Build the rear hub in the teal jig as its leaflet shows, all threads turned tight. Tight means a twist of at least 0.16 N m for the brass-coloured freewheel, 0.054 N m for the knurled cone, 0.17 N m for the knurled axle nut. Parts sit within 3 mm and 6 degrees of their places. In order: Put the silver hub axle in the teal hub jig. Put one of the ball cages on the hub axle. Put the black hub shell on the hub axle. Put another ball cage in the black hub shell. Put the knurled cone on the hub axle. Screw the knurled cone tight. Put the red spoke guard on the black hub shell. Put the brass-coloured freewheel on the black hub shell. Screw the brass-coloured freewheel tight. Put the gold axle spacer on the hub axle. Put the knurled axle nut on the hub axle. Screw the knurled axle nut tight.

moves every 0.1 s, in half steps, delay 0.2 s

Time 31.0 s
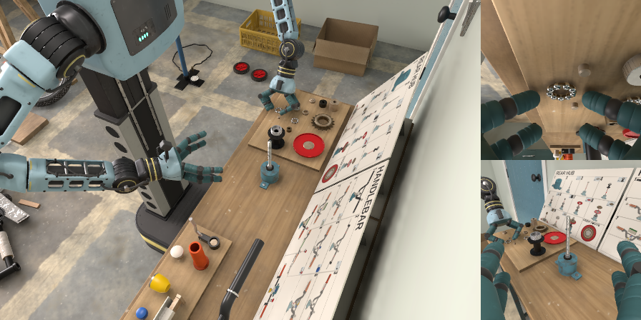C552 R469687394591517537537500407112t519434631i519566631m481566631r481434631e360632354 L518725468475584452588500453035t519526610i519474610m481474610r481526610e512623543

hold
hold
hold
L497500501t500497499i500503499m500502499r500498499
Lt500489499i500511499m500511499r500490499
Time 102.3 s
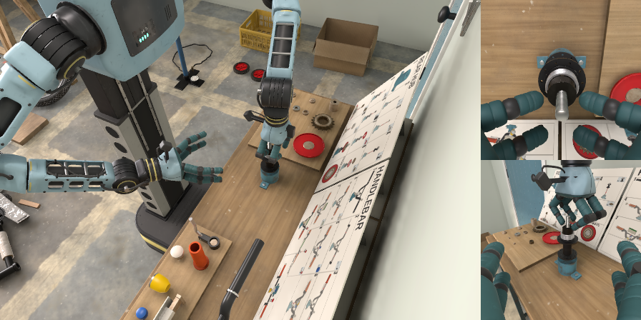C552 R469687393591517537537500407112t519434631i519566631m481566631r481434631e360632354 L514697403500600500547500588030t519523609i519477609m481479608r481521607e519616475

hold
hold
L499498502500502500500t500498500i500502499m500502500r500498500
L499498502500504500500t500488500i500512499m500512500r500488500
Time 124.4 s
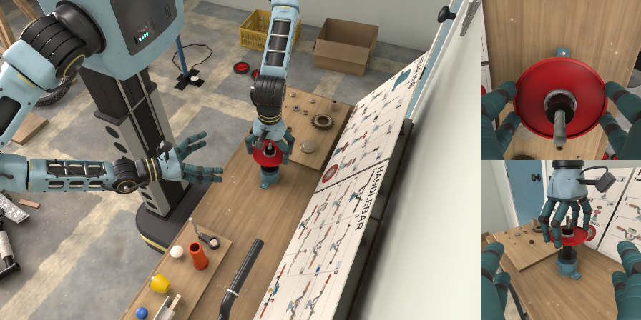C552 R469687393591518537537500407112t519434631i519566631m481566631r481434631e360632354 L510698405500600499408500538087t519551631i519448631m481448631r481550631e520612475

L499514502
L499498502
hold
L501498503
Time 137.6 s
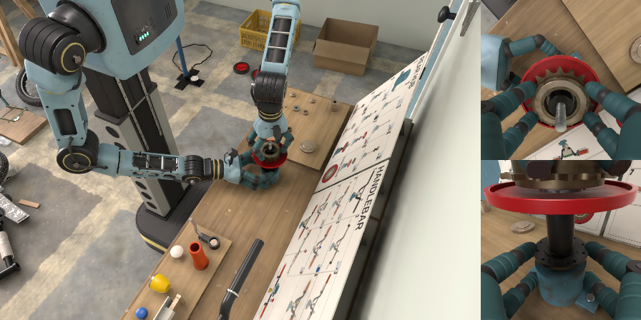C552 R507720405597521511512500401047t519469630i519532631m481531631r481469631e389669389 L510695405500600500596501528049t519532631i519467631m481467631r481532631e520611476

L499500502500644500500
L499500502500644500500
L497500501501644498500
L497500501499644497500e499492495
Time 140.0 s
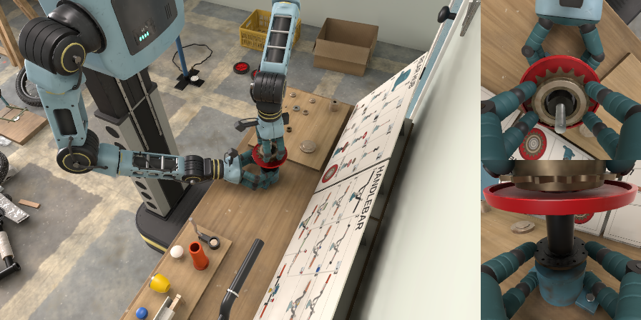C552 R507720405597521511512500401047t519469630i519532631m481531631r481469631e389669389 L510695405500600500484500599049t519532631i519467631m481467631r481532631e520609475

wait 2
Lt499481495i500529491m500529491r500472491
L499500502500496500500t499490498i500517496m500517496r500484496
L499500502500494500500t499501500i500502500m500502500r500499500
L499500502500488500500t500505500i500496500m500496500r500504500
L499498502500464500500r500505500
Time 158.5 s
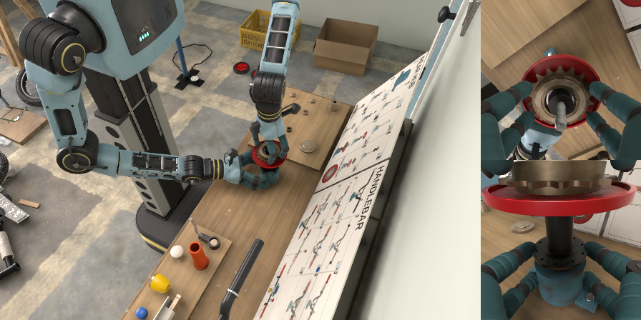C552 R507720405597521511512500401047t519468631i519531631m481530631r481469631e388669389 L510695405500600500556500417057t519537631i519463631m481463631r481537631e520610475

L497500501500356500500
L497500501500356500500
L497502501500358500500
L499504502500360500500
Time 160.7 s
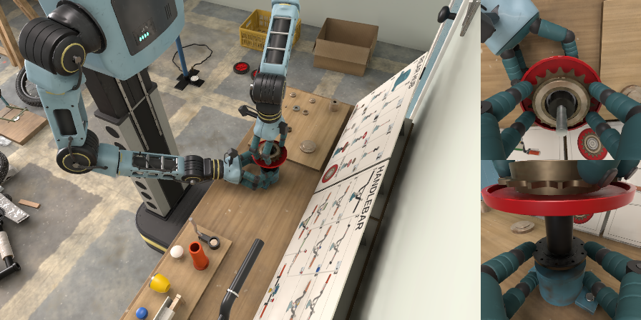C552 R507720405597521511512500401047t519468631i519531630m481530631r481469631e388669389 L510696405500600500555500584057t518536632i519463631m481463631r481536631e520611475

hold
L498502503500512500500t500481495
L498502503500538500500
L499502502501568498500
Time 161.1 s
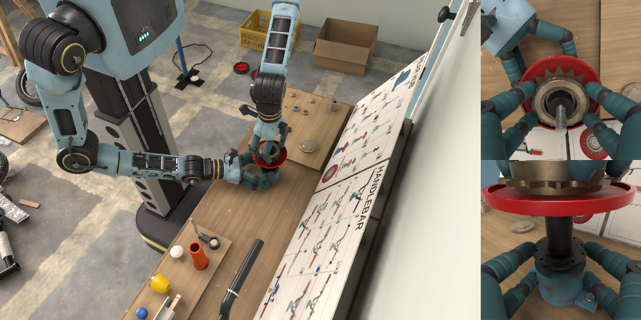C552 R507720405597521511511500401047t519468631i519531630m481530631r481469631e388669389 L510696405500600500558500581049t518532631i519467631m481467631r481532631e520610475

L497502501501602498500
Rt500522494i500469488r500532488 L497502501501624498500
L499502502500638500500
L499502502500642500500e499494495
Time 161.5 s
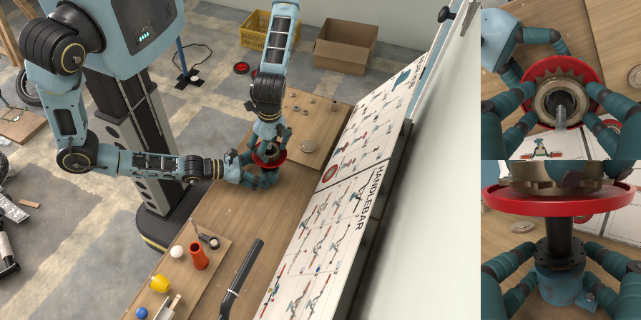C552 R507720405597521511511500401047t519468631i519530630m481530631r481469631e388669389 L510696405500600500581500559049t518532631i519467631m481467631r481532631e520610475

L499502502501644498500
L499502502501644498500
L499502502501644498500
L499502502501644498500
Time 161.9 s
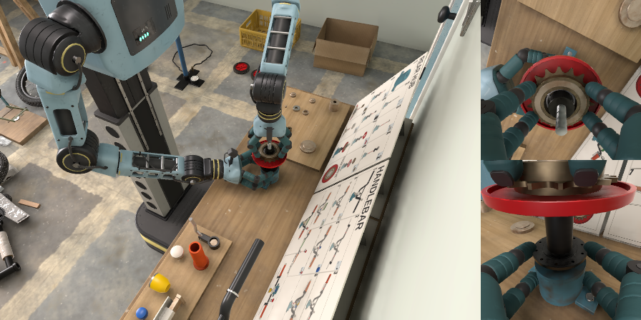C552 R507720405597521511511500401047t519468631i519531630m481530631r481469631e388669389 L510696405500600499599500483049t518532631i519467631m481467631r481532631e520610475

L499502502501644498500
L499502502500644500500
L499502502500644500500
L499502502498644499500
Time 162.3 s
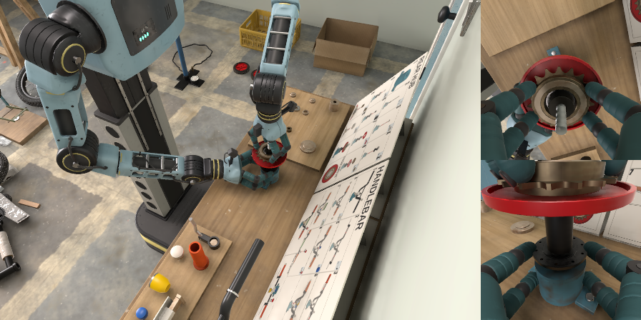C552 R507720405597521511511500401047t519468631i519531630m481530631r481469631e388670389 L510696405500600500555500416049t518532631i519467631m481467631r481532631e520610475

L499502502498644499500
L499502502498644499500
L499502502501644498500
L499502502501644498500e498498496
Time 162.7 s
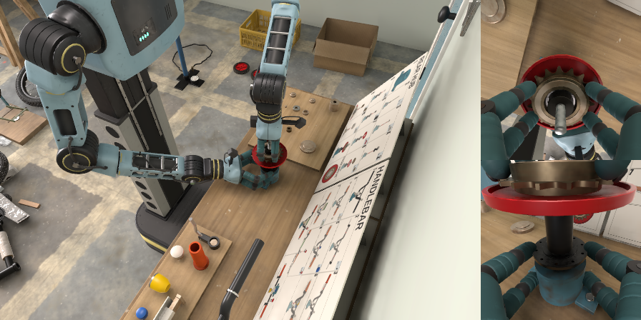C552 R507720405597521511511500401047t519468631i519531630m481530631r481469631e388670389 L510696405500600500475500403049t518532631i519467631m481467631r481532631e520610475

L499502502500644500500
L499502502500644500500
L499502502500644500500
L499502502500644500500
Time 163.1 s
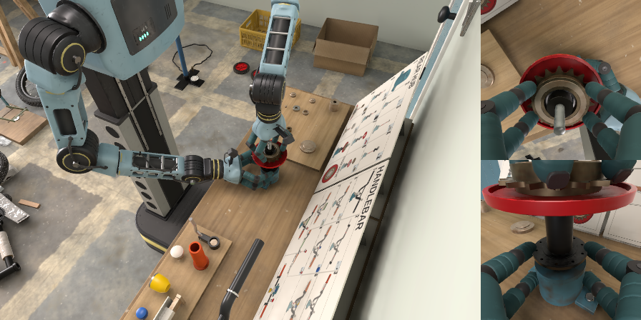C552 R507720405597521511511500401047t519468631i519531630m481530631r481469631e389669389 L510696405500600500412500453049t518532631i519467631m481467631r481532631e520610474

L499502502500644500500
L499502502500644500500
L499502502500642500500
L499502502500640500500
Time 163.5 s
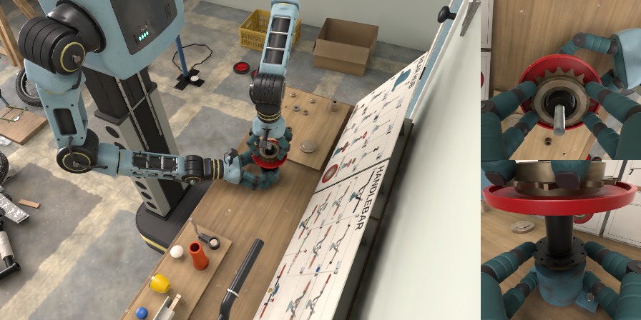C552 R507720405597521511511500401047t519468631i519531630m481530631r481469631e389669389 L510696406500600500406500533049t518532631i519467631m481467631r481532631e520610475

L499502502500630500500
L499502502500612500500
L497502501500574500500
hold
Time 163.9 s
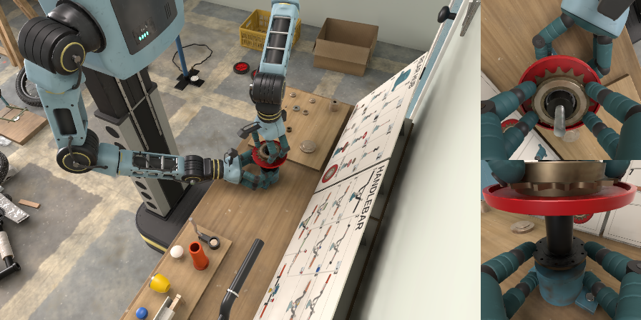C552 R507720405597521511511500401047t519468631i519531630m481530631r481469631e389669389 L510696406500600500458501591049t518532631i519467631m481467631r481532631e520610475

L497502501502514501500
hold
hold
L499502502500500500500
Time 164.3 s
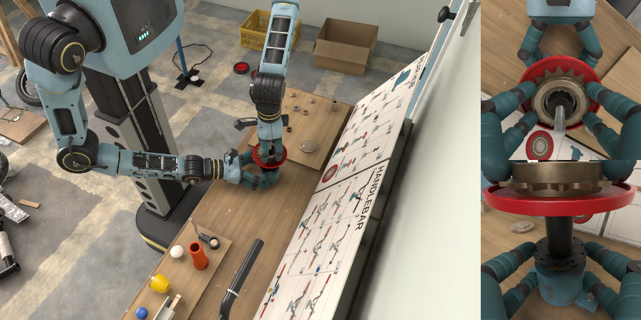C552 R507720405597521511511500401047t519468631i519531630m481530631r481469631e389669389 L510696406500600499490501599049t519532631i519467631m481467631r481532631e520610475

L499500502
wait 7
L499500502500498500500i500530491m500529491r500471491
L497500501500496500500t500487498i500521495m500521495r500479495
L497500501500494500500t500497500i500507499m500506499r500494499
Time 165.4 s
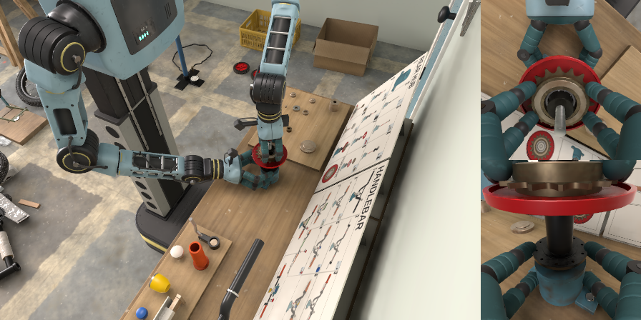C552 R507720405597521511511500401047t519468631i519531630m481530631r481469631e389669389 L510696405500600500490500599049t519532631i519467631m481467631r481532631e520610475

L497500501500488500500t500504500i500497500m500497500r500504500
L499498502500462500500i500496500m500496500r500505500
L499498502500432500500t500505500i500495500m500495500r500505500
L499496502500398500500t500503500m500496500r500504500
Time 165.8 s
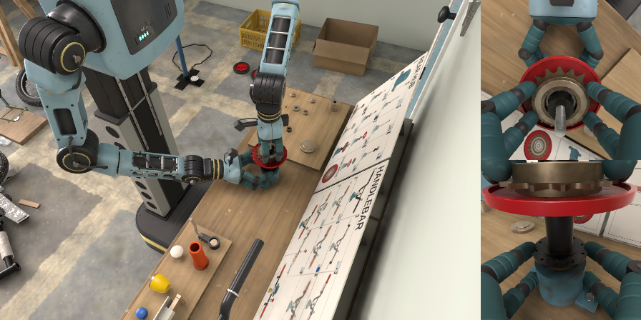C552 R507720405597521511512500401047t519468631i519531630m481530631r481469631e389669389 L510696405500600500485500599051t518534631i519467631m481467631r481533631e520610475

L499494502500376500500t500501500i500499500m500499500r500501500
L499496502500364500500
L497498501500358500500t500499500
L497498501500358500500
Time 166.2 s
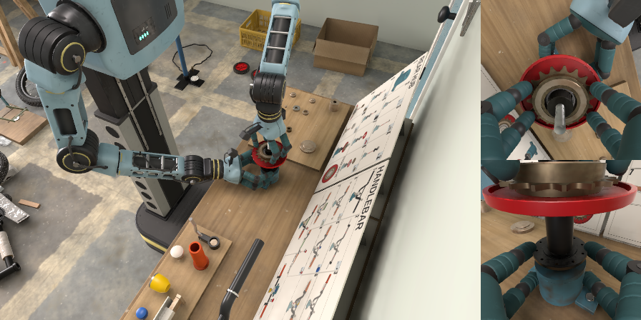C552 R507720405597521511512500401047t519468631i519531630m481530631r481469631e389669389 L510695406500600500433500574058t518537631i519463631m481463631r481537631e520610475

L497498501500356500500
L499500502498358499500
L499500502498356499500e500500500
L499500502498356499500
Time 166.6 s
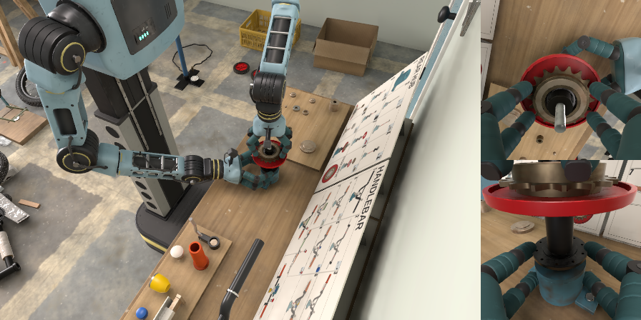C552 R507720405597521511512500401047t519468631i519531630m481530631r481469631e389669389 L510695406500600500400500501057t519537631i519463631m481463631r481537631e520611475

L497498501500356500500
L497498501500358500500
L497498501500358500500
L499500502500356500500e500500500
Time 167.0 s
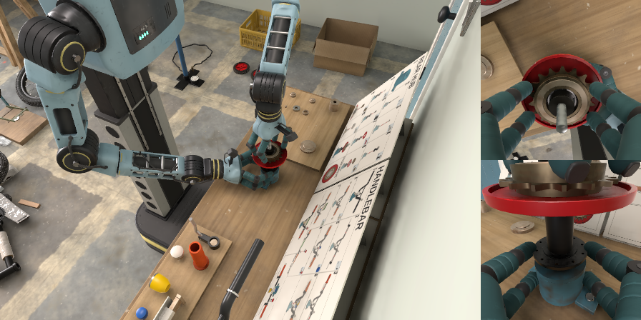C552 R507720405597521511512500401047t519468631i519531630m481530631r481469631e389669389 L510695406500600500432500427057t518537631i519463631m481463631r481537631e520611476

L499500502500356500500
L499500502500356500500
L497500501500358500500
L497502501500358500500
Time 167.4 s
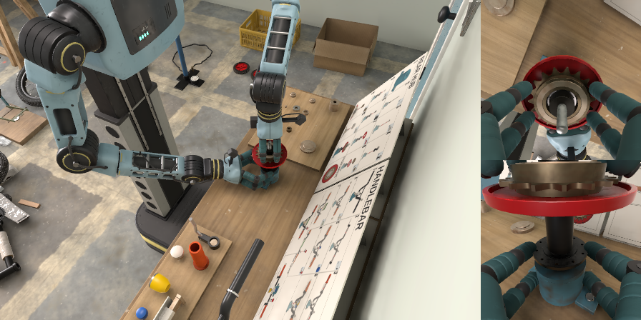C552 R507720405597521511511500401047t519468631i519531630m481530631r481469631e389669389 L510695406500600500497500400057t518537631i519463631m481463631r481537631e520611476

L497504501500360500500
L499504502500370500500
L499504502500388500500
L499502502500426500500
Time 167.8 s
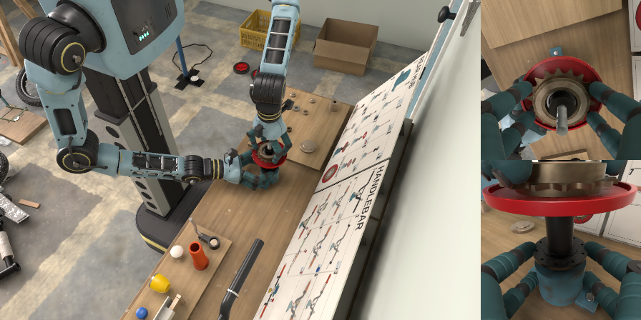C552 R507720405597521511512500401047t519468631i519531630m481530631r481469631e389669389 L510696406500600500578500437057t518537631i519463631m481463631r481537631e520612476

L499500502500462500500
hold
hold
Lr500499500
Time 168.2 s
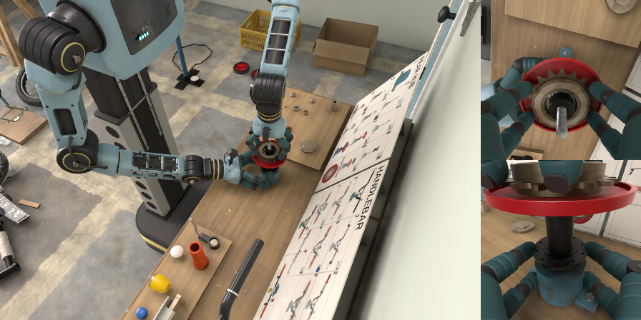C552 R507720405597521511512500401047t519468631i519531630m481530631r481469631e389669389 L510696406500600500596500473057t518537631i519463631m481463631r481537631e520613476

hold
Lt500490500i500511500m500511500r500489500
L498500499500502500500t500493500i500511499m500511499r500489499
L497500501500504500500t500485497i500523495m500523495r500477495
L497502501500506500500t500480494i500530490m500531490r500469490
L497502501498508499500
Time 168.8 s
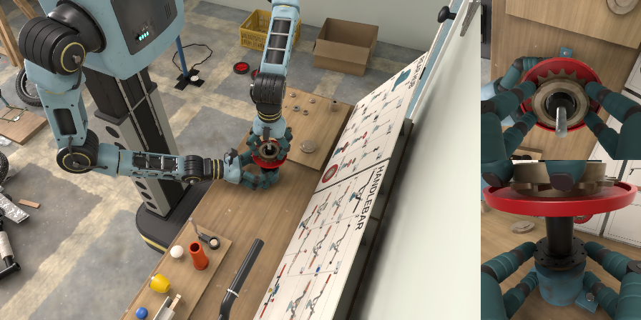C552 R507720405597521511512500401047t519468631i519531630m481530631r481469631e389669389 L510696406500600500597500474048t519532631i519468632m481467631r481533631e520613476

L497502501500508500500t500481495
L499502502500524500500
L499502502500552500500
L497502501500584500500
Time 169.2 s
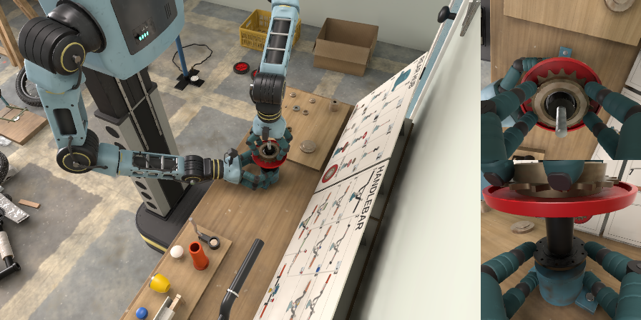C552 R507720405597521511511500401047t519468631i519531630m481530631r481469631e389669389 L510696406500600500596500471048t519532631i519468631m481467631r481533631e520613476

L497502501500612500500
Ri500469489 L497502501500630500500e499492495
L497502501500640500500
L497502501500642500500
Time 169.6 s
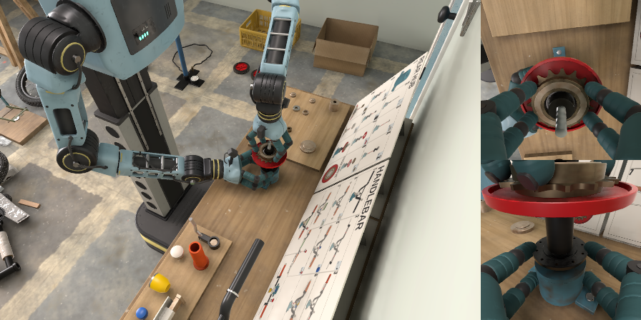C552 R507720405597521511511500401047t519468631i519531630m481530631r481469631e389669389 L510696406500600500577500436048t519532631i519468631m481467631r481533631e520613476

L497502501500642500500
L499502502500642500500
L498502503500642500500
L498502503500642500500
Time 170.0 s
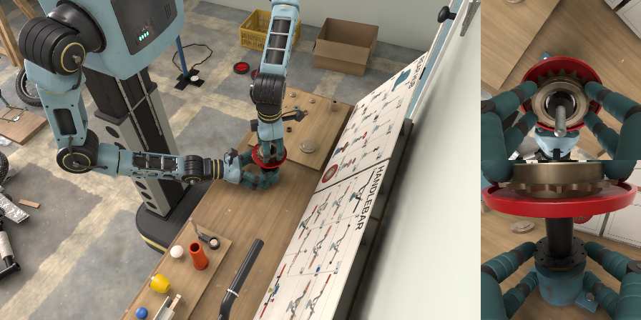C552 R507720405597521511511500401047t519468631i519531630m481530631r481469631e389669389 L510696405500600500508500400048t519532631i519468631m481467631r481533631e520612475

L498502503500642500500
L498502503500636500500
L498502503500622500500
L498502503500606500500
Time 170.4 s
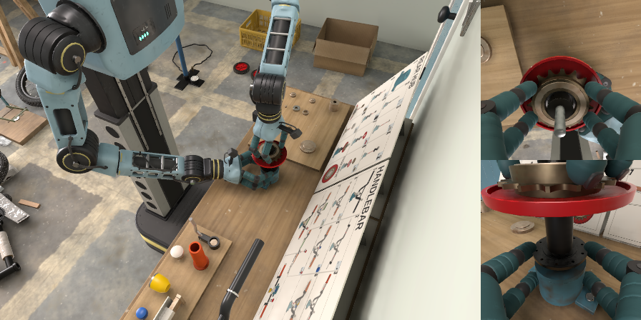C552 R507720405597521511511500401047t519468631i519531630m481530631r481469631e389669389 L510696405500600500433500426048t519532631i519468631m481467631r481533631e520611475

L499502502500592500500
L499502502500582500500
L499502502500578500500
L498502503500578500500
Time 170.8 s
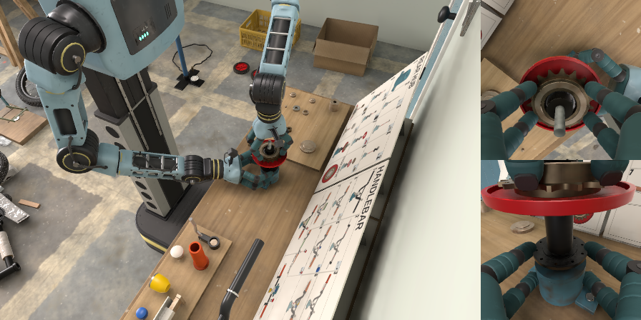C552 R507720405597521511511500401047t519468631i519531630m481530631r481469631e388669389 L510696405500600499402500481048t519532631i519468631m481467631r481533631e520611475

L498502503501578498500
L499502502501564498500
L499502502502542501500
hold
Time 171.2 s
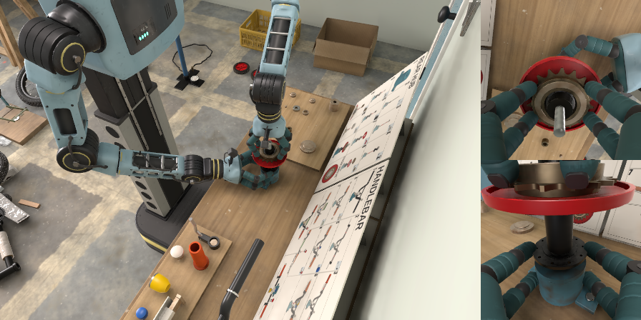C552 R507720405597521511511500401047t519468631i519531630m481530631r481469631e388669390 L510696405500600499402500519048t519532631i519468631m481467631r481533631e520611475

hold
hold
L496502502500504500500
hold
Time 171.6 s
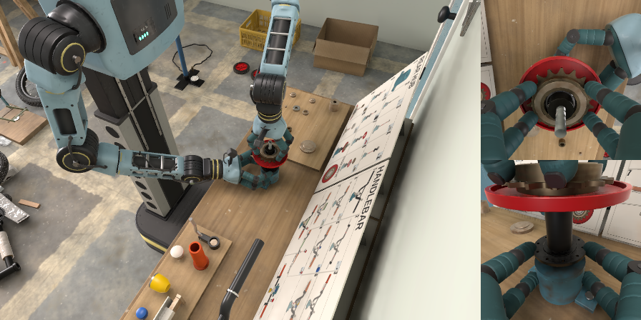C552 R507720405597520510511500401046t519468631i519530630m481530631r481469631e388669390 L510696405500600500408500540048t520531631i519467631m481467631r481532631e520611475

Ri500470491
L499500502500500500500
hold
hold
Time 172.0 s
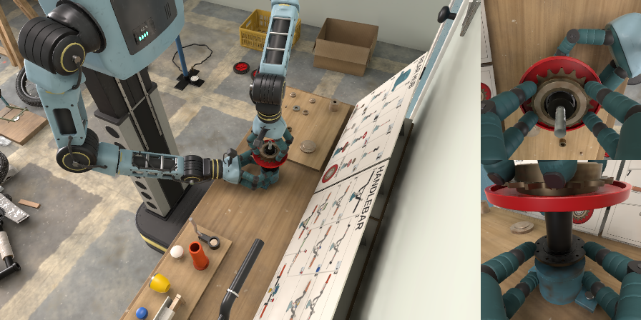C552 R507720405597520510510500401046t519468631i519530630m481530631r481469631e388669390 L510696405501600500409501541048t520531631i519467631m481467631r481532631e520611475

hold
Rt500518495i500474493m500475492r500528491
Rt500508499i500489498m500489498r500512498 Lt499485496i500525493m500525493r500475493
Rt500499500i500501500m500501500r500499500 L496500502500504500500t499495499i500511498m500511498r500489498
Rt500497500i500503500m500503500r500497500 Lt499503501i500499500m500499500r500502500
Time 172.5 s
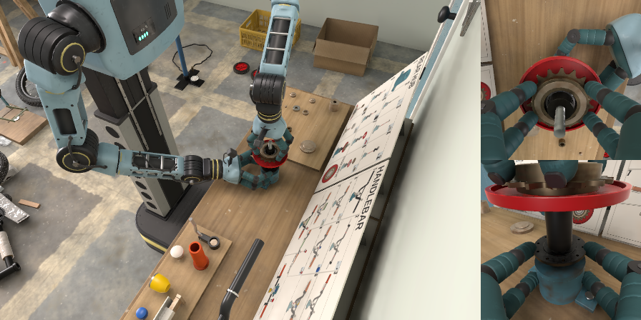C552 R507720405597520510511500401046t519468631i519530630m481530631r481469631e388669390 L510696405501600500408501540048t520532631i519468631m481467631r481532631e520611475

Rt500496500i500504500m500505500r500496500 Lt499505501i500496500m500496500r500504500
Rt500490500i500511501m500513500r500490500 Lt499506501i500495500r500505500
Rt500490500i500511501r500490500 Lt499505500i500495500m500496500
Rt500495500i500508501m500508500r500493500 Lr500502500
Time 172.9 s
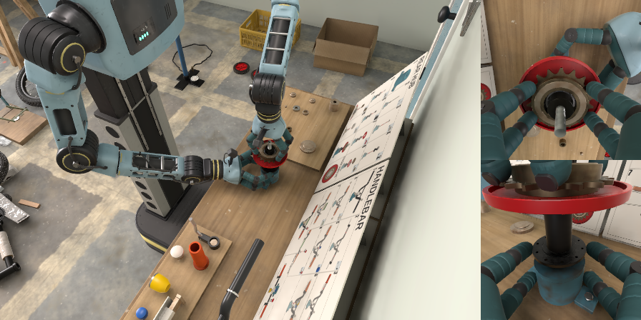C552 R507720404597521511511500401054t519463631i519534630m481534631r481464631e388669389 L510696405501600500409501541053t519535631i519466631m481465631r481534631e520611475

Ri500503500r500498500 L499500502t500500499m500498500
Li500500499m500499500
Lt501499500i500501500m500501500
L499482502m500501500
R496498502 L498460503
L503440514
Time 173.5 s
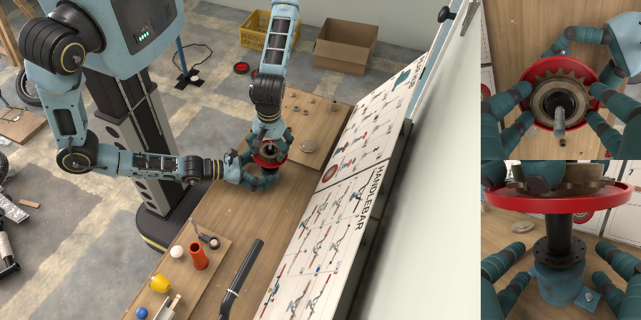C552 R507720405597521511512500401070t519456631i519543631m481543631r481457631e389669389 L510696405501600500409501542058t518537631i519463631m481463631r481537631e520611475

L509432528
L526460565
L541500602
L555538629
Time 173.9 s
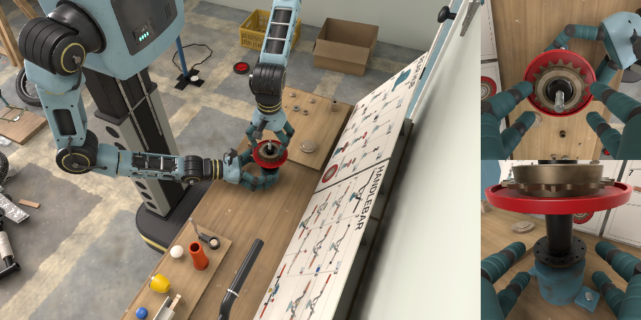C552 R507719405597521511512500401070t519457631i519543631m481543631r481457631e388669389 L510688407501600499409501541057t519537631i519463631m481463631r481537631e522607478

R496498502 L560560641
R481494500 L560572646
R458490496 L557578642502500501500
R428482492 L552582631
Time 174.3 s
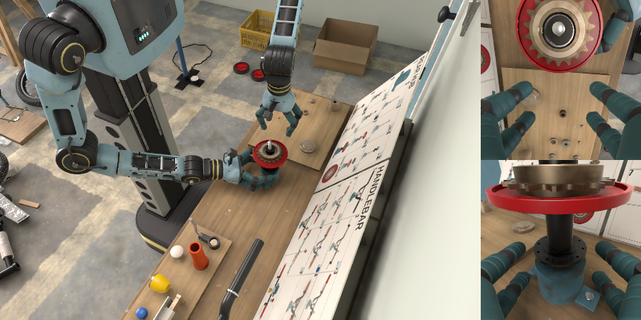C552 R507719405597521512512500401070t519457631i519543631m481543631r481457631e388669389 L518691425501600499409501542057t519537631i519463631m481463631r481537631e526606496

R402474488 L545584616e491524576
R388456481501496498500 L531578584e492524544
R384436475499488497500 L518568551
R395414469500480496500 L505546522
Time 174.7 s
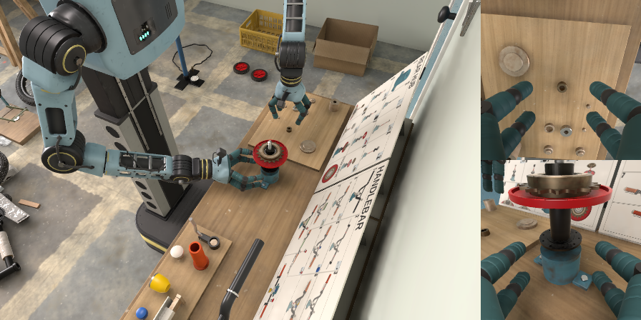C552 R497717404597521511512500401070t519457631i519543631m481543631r481457631e379666387 L528705448500600499409501542057t519537631i519463631m481463631r481537631e526610513

R407398465501474494500
R420392466501472494500 L499508502
R430392469501470494500
R446408477501474494500
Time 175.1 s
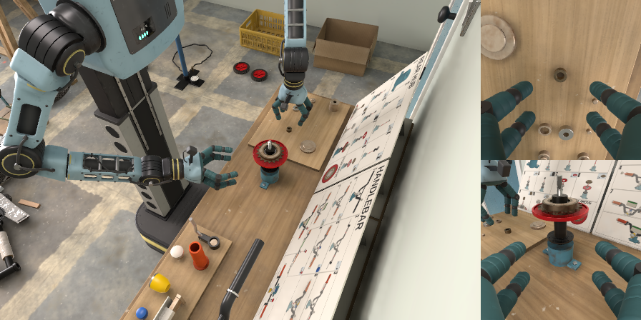C552 R479705399596521520520500402070t519457631i519543631m481543631r481457631e363652374 L530714454500600500409500542057t519537631i519463631m481463631r481537631e525613515

R460430485503480495500
R476456493502488497500
R488476497
hold
